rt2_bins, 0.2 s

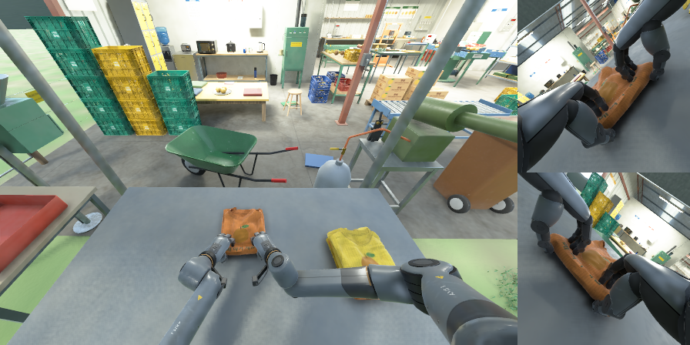R 466 3 24, 26 12 -96, 88 39 28, 33, tips 17 23 124, 26 72 125, 6 73 125, -15 73 121. L 457 130 24, 26 -9 -96, -91 32 -27, 36, tips 17 -21 123, 26 -74 124, 6 -73 125, -15 -74 121. Base. Head 0 42. Camera 134 0 760, 74 0 -67, 0 -100 0

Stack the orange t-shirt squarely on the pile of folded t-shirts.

0 130 128 128 128 128 128 191 128 130 128 128 124 128 128 123 128 128 124 128 130 128 128 128 128 128 178 128 127 128 128 131 128 128 132 128 128 131 128 128 128 128 128 128
